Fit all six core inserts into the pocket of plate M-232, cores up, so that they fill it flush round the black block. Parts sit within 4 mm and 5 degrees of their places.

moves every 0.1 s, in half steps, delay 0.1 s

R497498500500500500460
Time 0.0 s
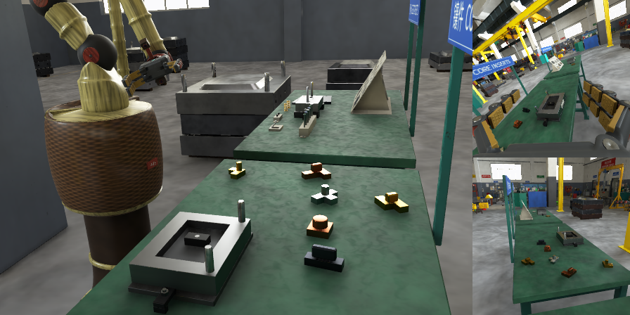C519 R441540538508507401405531494132e390441609

R507504503500500500460
R525514507500500500460
R549526514503498500500
R568538520504496502500
R585546526509492506460
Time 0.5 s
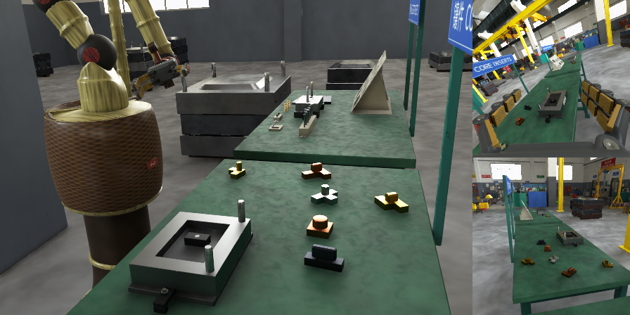C519 R448545540508508401405530494124e397444609

R595552530516488508460
R600552534519486509460
R600552534521484509460
R602550533524482513468
R605550533524482513500
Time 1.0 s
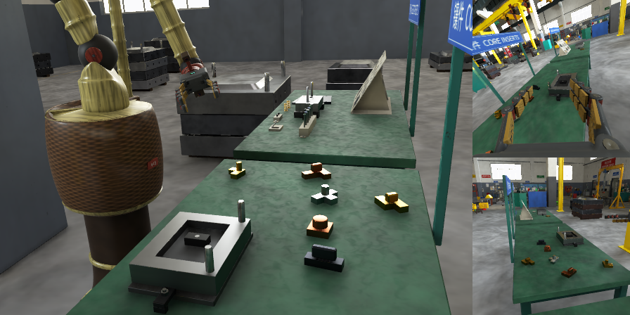C519 R474559549516522404403523489080e415450612

R605548533522484514500
R606548535522484514500
R606548535522484514500
R603548535522484514500
R603548535522484514500
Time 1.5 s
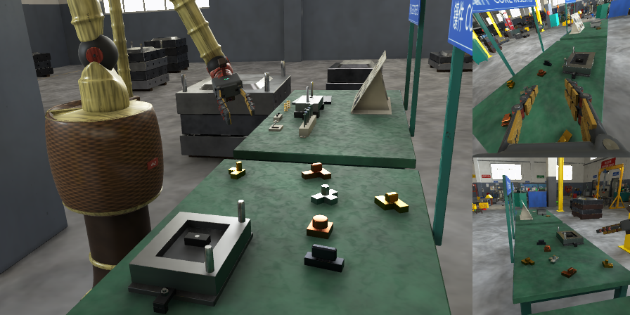C519 R502573559523542412403513481062e430454614

R604548532522486514500
R604550532523486515500
R605550531523486515500
R604552529519486513500
R603554527516488513500
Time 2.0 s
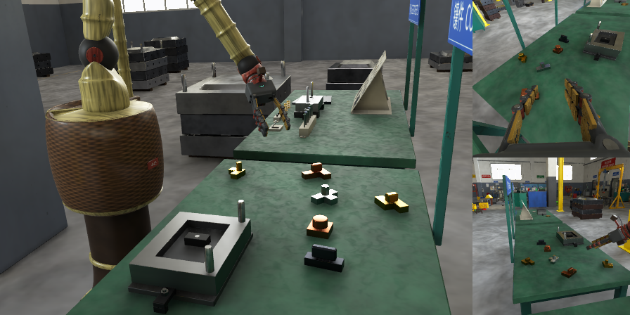C519 R530587568524560424404504472062e447461615

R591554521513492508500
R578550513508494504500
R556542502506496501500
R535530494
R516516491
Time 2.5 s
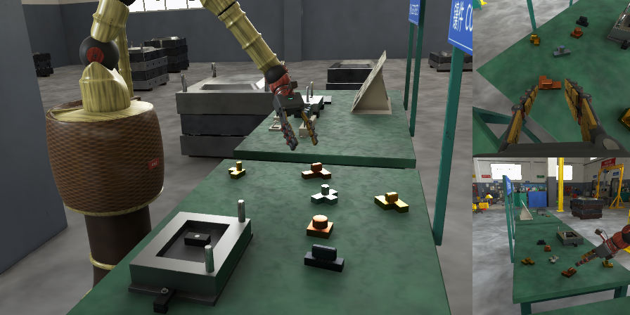C519 R551602572523568430405499468062e464474615

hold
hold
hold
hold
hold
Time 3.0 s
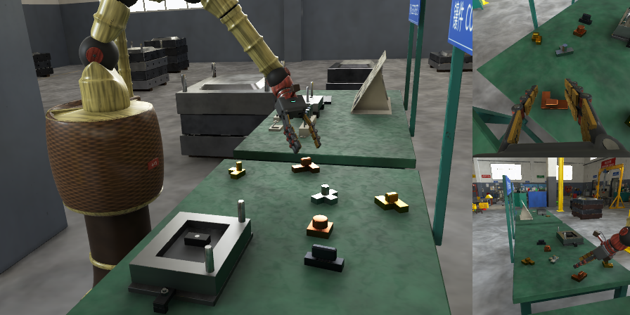C519 R552603571524568431405500467062e465477615

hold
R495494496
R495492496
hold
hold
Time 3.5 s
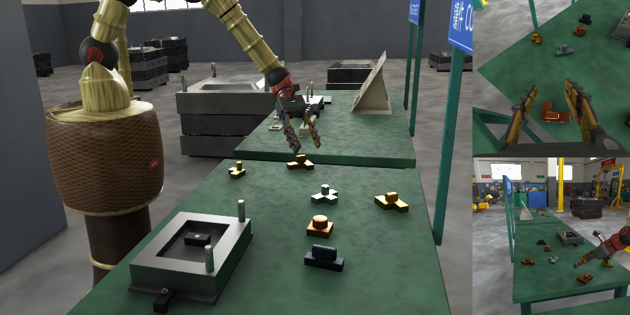C519 R552603571524568431406500467062e465476614

hold
R493496515
R487494534500502500500
R482492554500504500500
R479492567501508502500
R478494569501508502500
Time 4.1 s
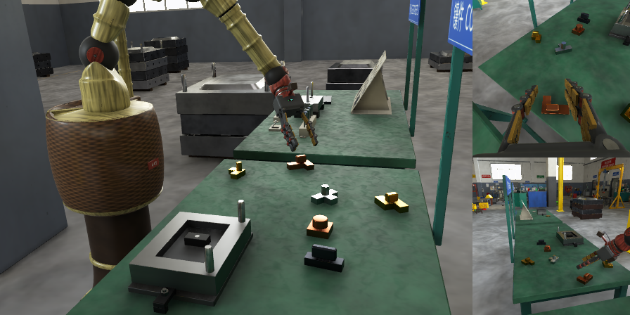C519 R550602577523568430405500469062e464476618

R479494564503508500500
R482496547
R488496531
R492498513
R496496505
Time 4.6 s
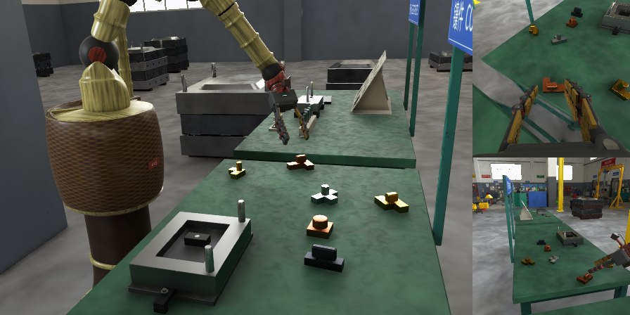C519 R546602591520569430404500473062e463475626

Re502516503
hold
hold
R501510487500500500486
R503524473
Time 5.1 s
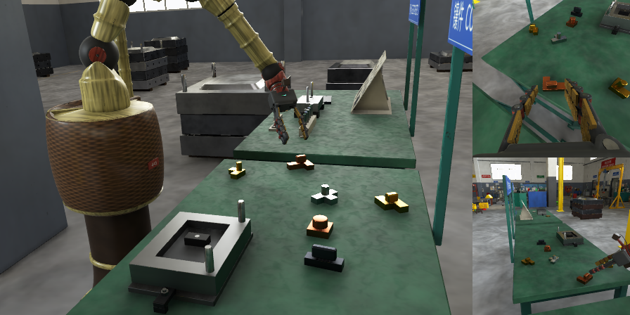C519 R545602592519569430404500473062e463475626

R507538461500502500500
R507540458
R506534464
R503524473500498500460
R502514482499498498460
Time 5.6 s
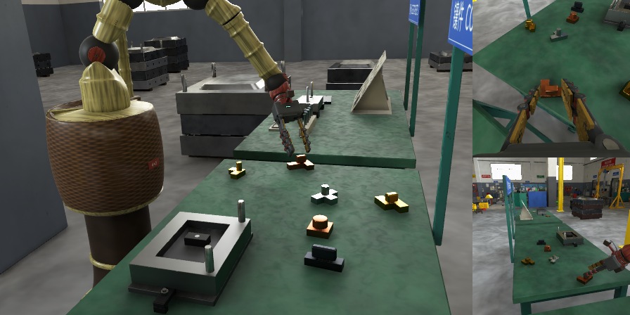C519 R548611584518569430403500475048e468482622

R499508488499500498460
R499502496502500499462
hold
hold
hold
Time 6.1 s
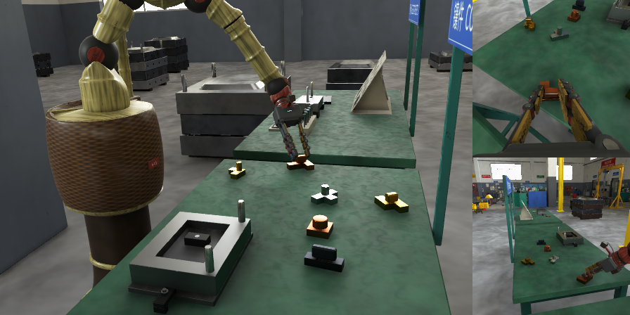C519 R548614581519569430403500474033e469484621

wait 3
R499498498
R497490500
R497482500
R497464500
R497448500499500498500
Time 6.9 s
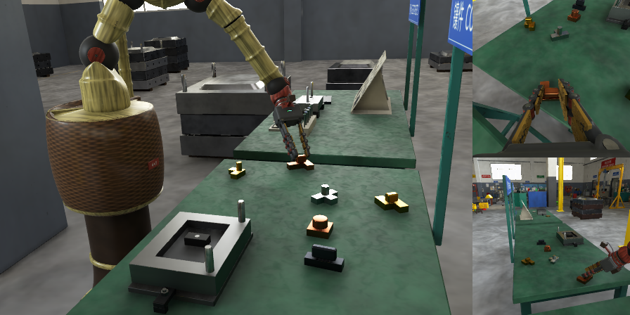C519 R548613581518569430403500474033e468483621

R496446501
R496456501
R500474500
R500488500
hold
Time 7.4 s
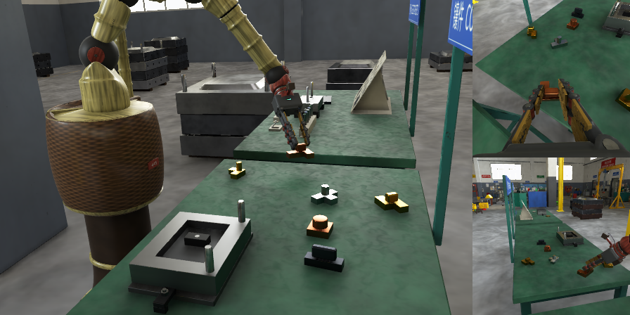C519 R548603581519569430403500474033e465476620

hold
hold
hold
hold
R494494499
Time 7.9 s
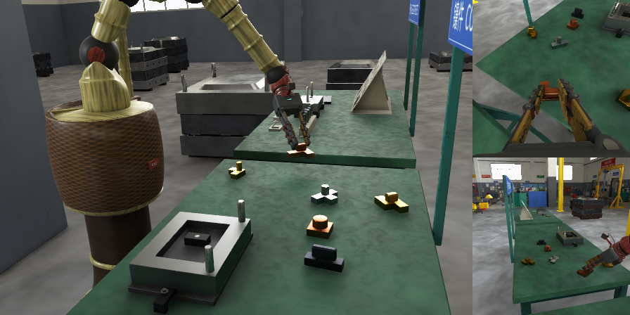C519 R548604581519569430403500474033e465477620

hold
hold
R497492500
hold
R493488493
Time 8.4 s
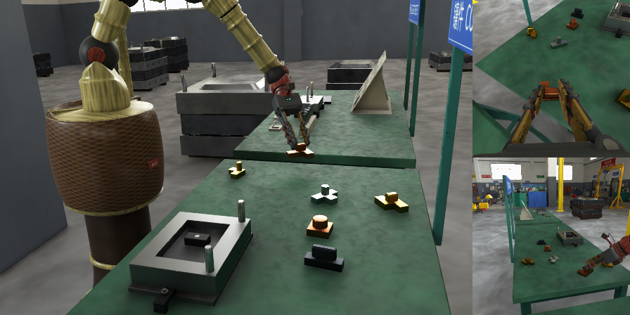C519 R548603581519569430403500474033e465476620

R484476482
R471468462500498500500
R457464440503496500500
R443470420510490503500
R435474409513486505500e446450435
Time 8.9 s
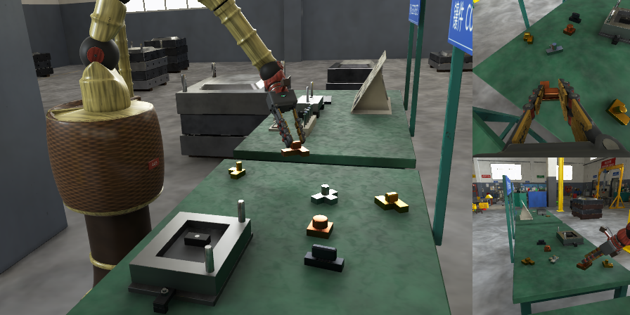C519 R543599574520570431404500472033e460470616

R430478405517482507500e439452431
R430480405519478509500e439452431
R433480405519474509500
R431482407517472510500
R430486405514472510500
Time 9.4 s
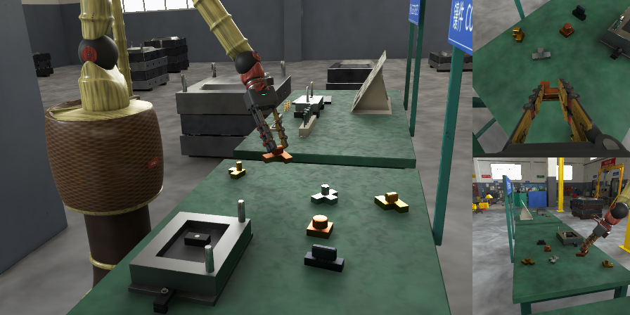C519 R526594549527581448411500455033e443456598

R432482404510474507500
R430482402507474507500
R429484403503472505500
R429486401500472503500
R428486402494474499500
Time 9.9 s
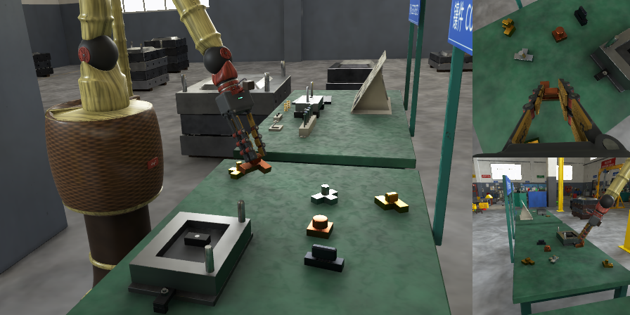C519 R507592521533588466428501431033e433446580

R429486403492474496500
R428488406493472493500
R430486405490472490500
R432490404490474485500
R433490405487474482500
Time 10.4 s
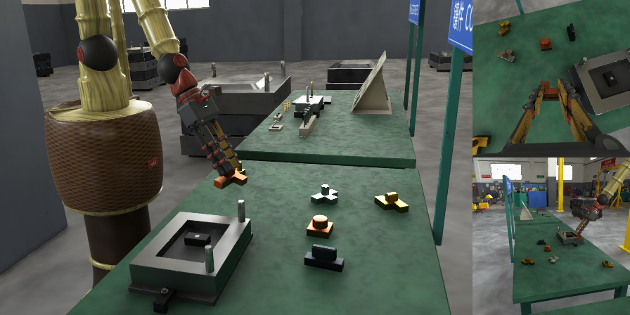C519 R490590495548583471448500415033e418448567

R433490405487474482500e451546442
R433492405489478481500e459542429
R432498404490482483500e462542419
R435504412494486487500e466546424
R444510425494492492500e472544434
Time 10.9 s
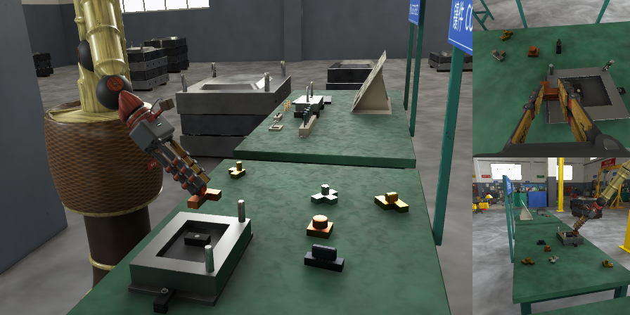C519 R472590469567571477467500406033e405459552

R460518447497496495500
R478522472
R489516488
hold
hold
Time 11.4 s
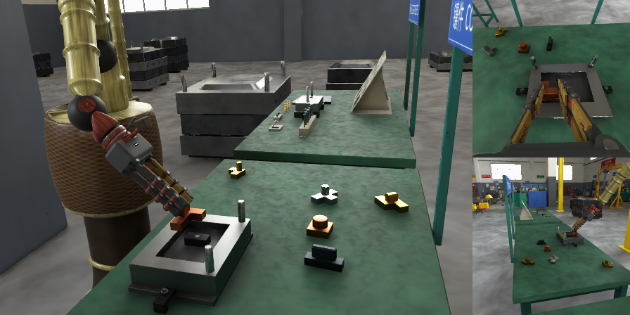C519 R465596458569569478470500404033e400468540

hold
hold
hold
R500494503
R502494506
hold
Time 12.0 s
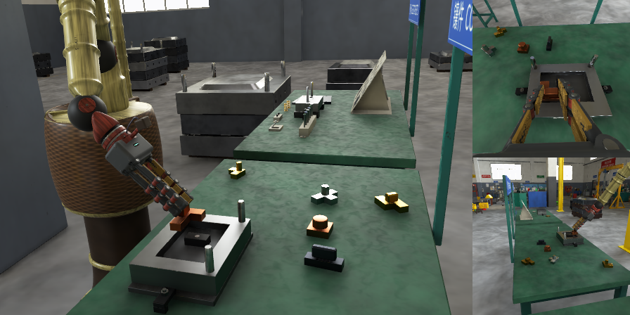C519 R465596459569569478470500405033e400468540

hold
hold
hold
R499498506
R500502507
R501504509
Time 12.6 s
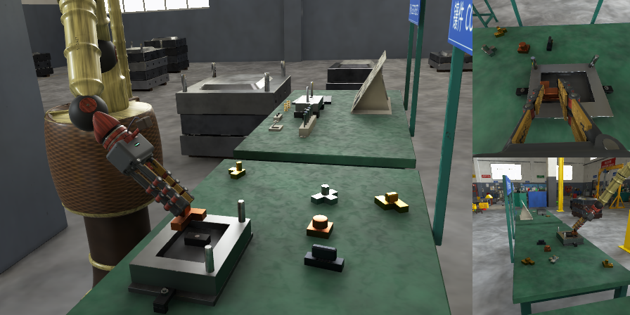C519 R466596459569569478470500405033e400468540

R500504507
R499506506
R499506506
R498506504
R498504504
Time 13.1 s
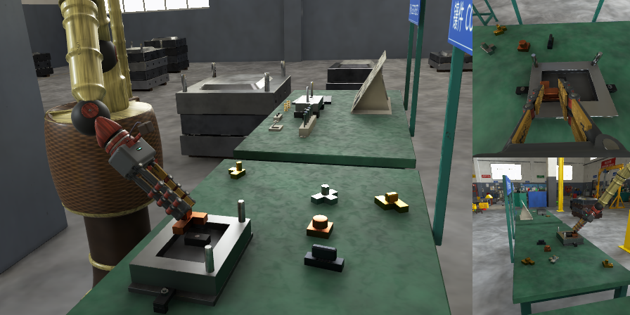C519 R466599460569569478470500405033e401470540

R498504504
R500504503
R498508504502500499500
R501506504
R499506506
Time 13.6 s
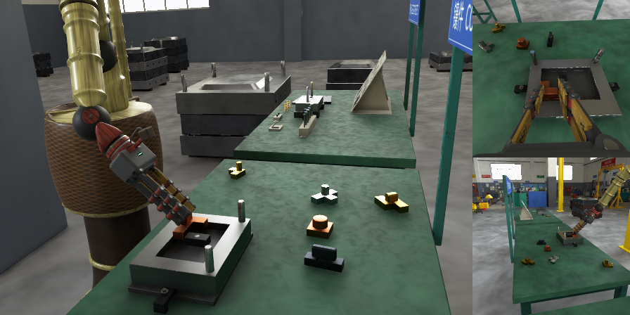C519 R466602460569569478470500405033e401472539

R500504507
R499504508500500500500
R500504507500500500510
R500502507502500499509
R500500507
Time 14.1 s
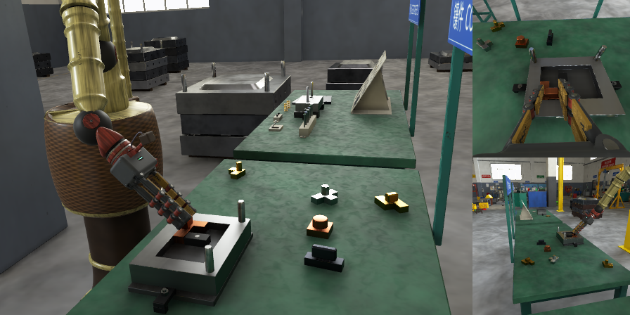C519 R466604460569569477469499405033e401473538

hold
hold
hold
hold
hold
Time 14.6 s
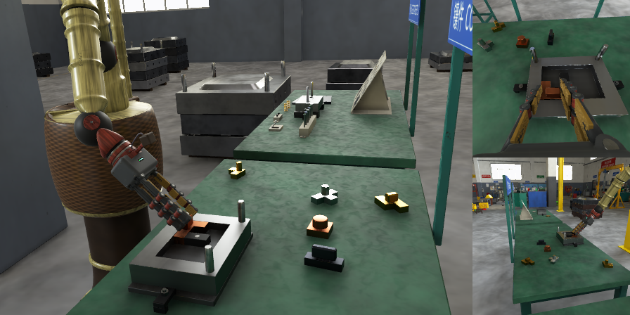C519 R466605461569569478470501405042e402474538

hold
R500476503
R503454505
R520436515498496501500
R546434531500492500520
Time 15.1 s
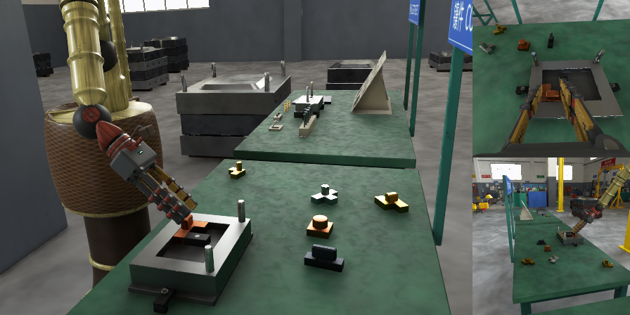C519 R467599461569569478470500405042e401471539

R574444546500482500500
R591460556500472500500
R599476560499466498500
R601482559500462497500
R598490563500462497500
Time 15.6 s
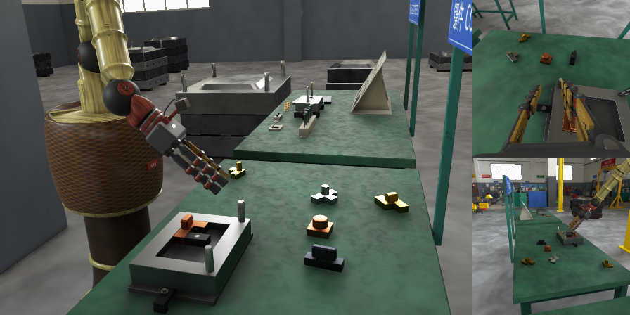C519 R488589474572569493490500400049e409464545

R598492563500462497500
R600500564500460497500
R598504563500460497500
R597512561500460497500
R597514561500462497500
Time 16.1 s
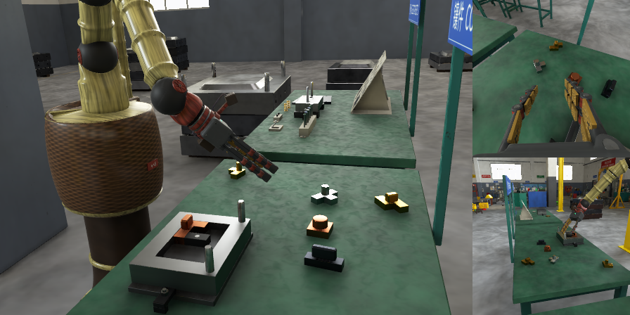C519 R514589489571568519526500403062e423469542

R596522562500464497500
R592528560500466497500
R581534552500476497500
R567536543500486497500
R546532531500494497500
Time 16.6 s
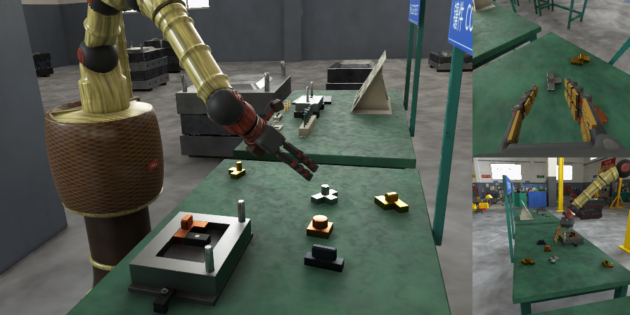C519 R538597504563567539552501414062e440482540

R529522521
R511510509499500498500
R502502506
hold
hold
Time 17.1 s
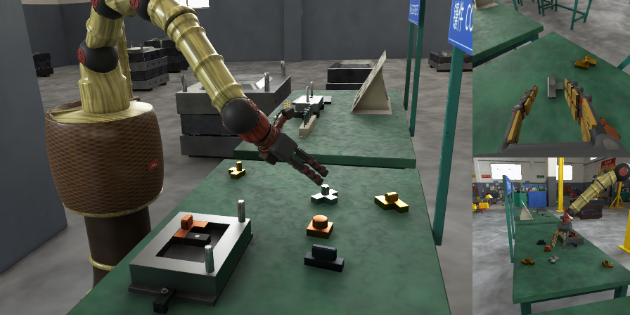C519 R544602507563567540554500416062e445488540

R511510509500500500472
R525522514
R535534522
R538536522
R531534522500502497500
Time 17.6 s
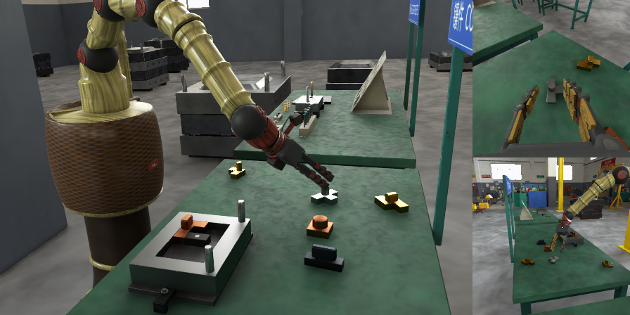C519 R549608510562567541554501416053e449493540

R522524517499502498460
R511514512499502498460
R507504507
R502502506
hold
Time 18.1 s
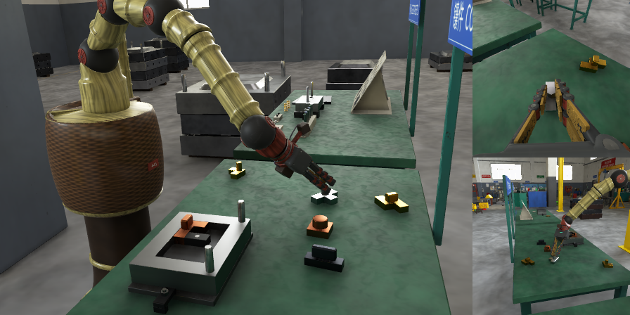C519 R554613513564566540553500415018e452498541

Re504522499
hold
hold
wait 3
R501492504
R501484504
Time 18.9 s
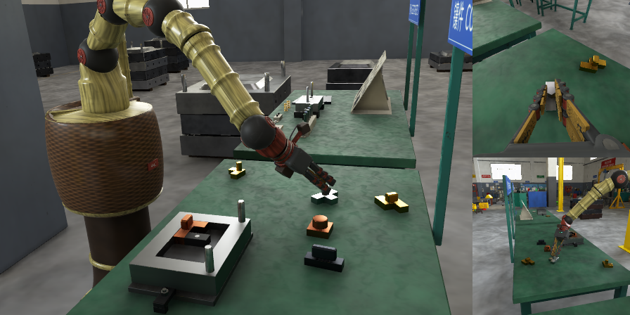C519 R554613513564566540553500415017e452499542

R500466503
R497448502
R496446501
R497456502
R498474501
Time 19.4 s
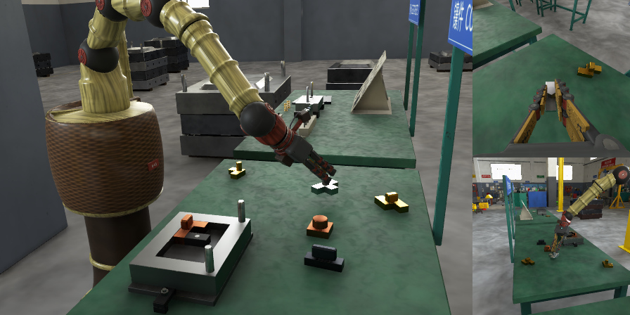C519 R554605513564566540553500415017e451493543

hold
R500494503
hold
hold
hold
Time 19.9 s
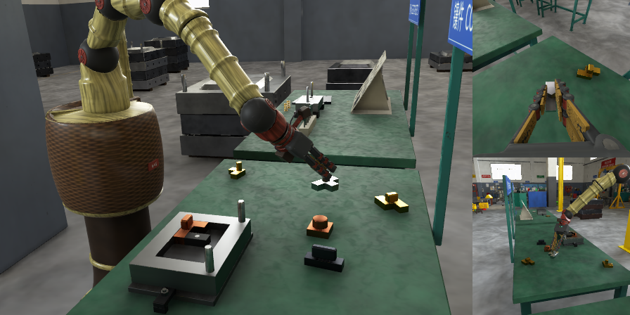C519 R554603513563566540553500415017e451491543

R497494502
R497494502
hold
R498494504
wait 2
R490476497
R480460489500502500500
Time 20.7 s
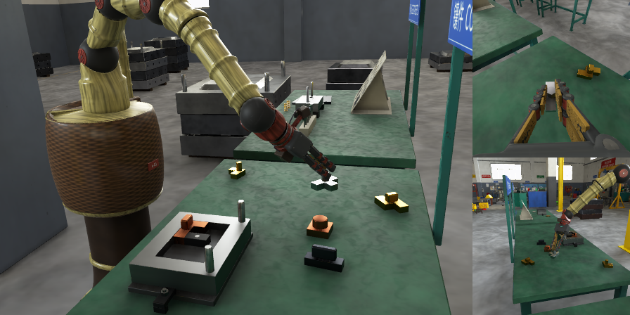C519 R554603513563566540553500415017e450491543

R464442474500504500500
R446440462500508500500
R430440447500514500500
R420444439500520500500
R415452435500526500500
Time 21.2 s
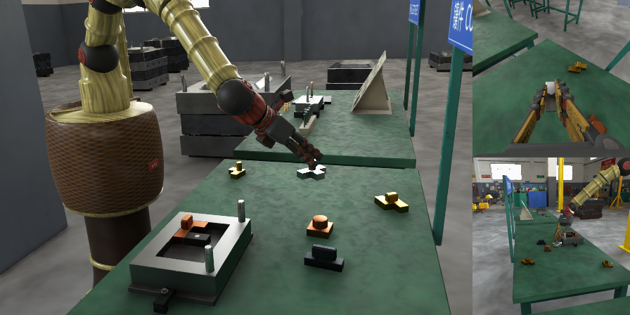C519 R541590503567566534546500411017e442480543

R412460435500528500500
R411466433500528500500
R413470432500528500500
R411478431500530500500
R410484432500530500500
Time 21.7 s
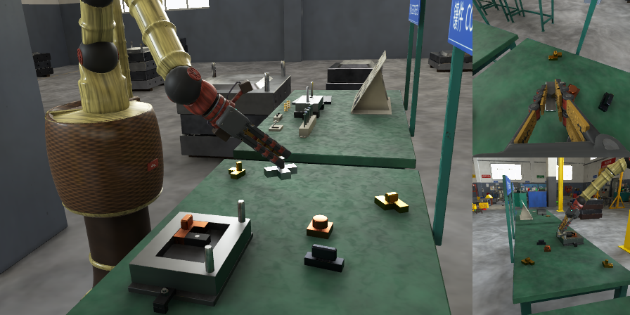C519 R519581485573566516521500402017e426469543

R407488431501530502500
R407490431501530502500
R409496430500530500500
R410504432500528500500
R409508430500528500500
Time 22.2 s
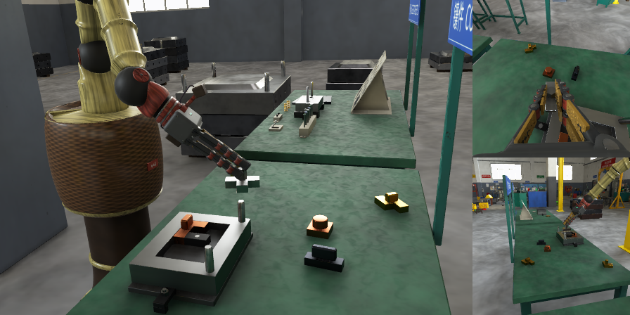C519 R495581466575566496494501400017e413464541

R410514432500530500500
R409524434498528501500
R414532438498522501500
R429542448500516500500
R447548459500510500500
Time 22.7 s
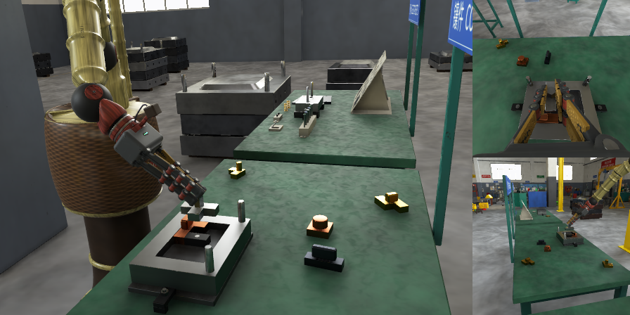C519 R473588448572566480472501404017e403467536

R468542479
R484530492
R497512502
hold
hold
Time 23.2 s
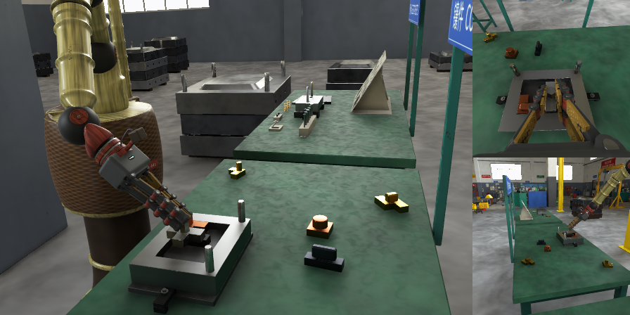C519 R467597443571566478469501405017e401475530

hold
R497496502
hold
hold
R500496503
hold
